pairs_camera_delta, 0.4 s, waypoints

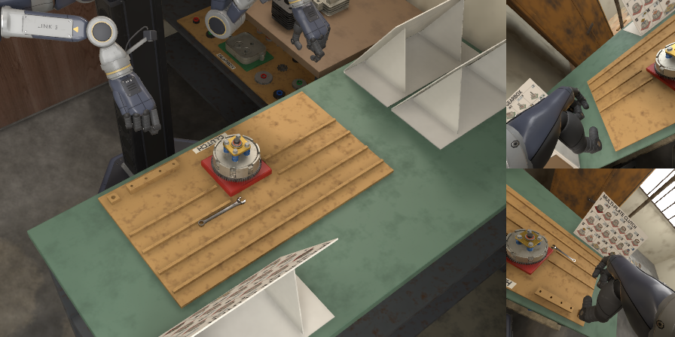R -252 -100 1491, -3 65 76, 61 61 -50, 25, tips 16 19 106, 16 74 108, 6 44 74, -10 40 66, -21 39 60. L 141 -302 1705, -3 65 76, -62 -61 50, 24, tips 16 -20 106, 16 -74 108, 6 -44 74, -10 -40 66, -22 -39 59. Base. Camera 1303, 3 -65 -76

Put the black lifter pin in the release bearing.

done
